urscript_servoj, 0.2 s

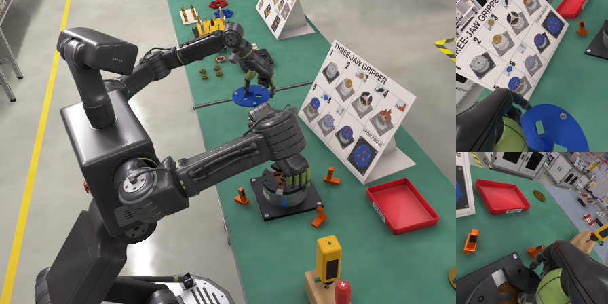R joints 108 19 -121 102 -94 95 -26, 465 -150 78, 0 1 -100, 26 -96 -1, 26, tips 15 19 125, 15 75 126, 6 43 74, -10 40 66, -21 39 60. L joints 76 45 -59 85 77 -82 0, 563 231 151, -14 9 -99, -80 57 17, 48, tips 15 -4 125, 15 -90 126, 6 -45 63, -10 -43 56, -22 -42 51. Torso joints 362. Base. Camera -41 -980 1003, 27 73 -63, 89 -44 -12
servoj([1.8872, 0.3257, -2.1130, 1.7779, -1.6452, 1.6606, -0.4599]) # right
rq_move(187) # right
set_thumb([0.015, 0.019, 0.125]) # right
set_index([0.015, 0.075, 0.126]) # right
set_middle([0.006, 0.043, 0.074]) # right
set_ring([-0.010, 0.040, 0.066]) # right
set_little([-0.021, 0.039, 0.060]) # right
servoj([1.3204, 0.7768, -1.0332, 1.4847, 1.3474, -1.4258, 0.0057]) # left
rq_move(126) # left
set_thumb([0.015, -0.004, 0.125]) # left
set_index([0.015, -0.090, 0.126]) # left
set_middle([0.006, -0.045, 0.063]) # left
set_ring([-0.010, -0.043, 0.056]) # left
set_little([-0.022, -0.042, 0.051]) # left
set_torso([0.362])
set_base([0.000, 0.000, 0.0000])

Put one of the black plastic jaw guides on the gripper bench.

servoj([1.8866, 0.3240, -2.1137, 1.7777, -1.6457, 1.6614, -0.4583]) # right
rq_move(208) # right
set_thumb([0.015, 0.022, 0.125]) # right
set_index([0.015, 0.068, 0.125]) # right
set_little([-0.021, 0.039, 0.059]) # right
servoj([1.3226, 0.7756, -1.0335, 1.4833, 1.3480, -1.4290, 0.0057]) # left
rq_move(166) # left
set_thumb([0.016, -0.023, 0.125]) # left
set_index([0.016, -0.068, 0.125]) # left
set_ring([-0.011, -0.043, 0.056]) # left
set_little([-0.021, -0.041, 0.052]) # left
set_base([0.000, 0.000, -0.0001])
